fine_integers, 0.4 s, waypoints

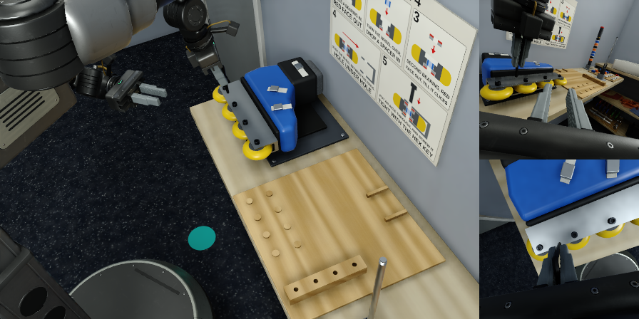R 530 -152 881, 17 -18 -97, -72 -69 0, 5. L 409 -39 883, 13 -99 0, -99 -13 0, 24. Camera -185 -747 1605, 52 43 -74, 51 -85 -13
53050,-15205,88122,27803,-11850,3533,539,40899,-3907,88256,13048,-11438,13029,2393

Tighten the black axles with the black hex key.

54894,-12229,88206,24928,-16360,3294,44,40884,-3872,88230,13022,-11443,13024,2393
